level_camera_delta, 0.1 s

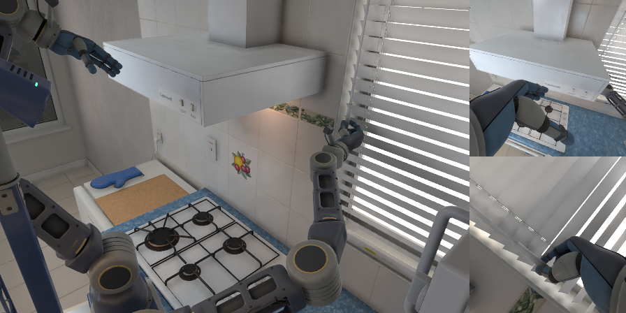R 352 393 962, 2 -26 97, 100 0 -2, 0, tips 13 30 104, 13 49 105, 6 37 56, -8 34 50. L -295 183 772, 71 65 -27, -21 -17 -96, 81, tips 13 10 103, 18 -89 104, 3 -89 105, -11 -90 102. Camera 1041, 0 47 88, 100 -1 0

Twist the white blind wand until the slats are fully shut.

R499500500500529500499t504527486i506472485m500500498r500500498 L500500500500500500500
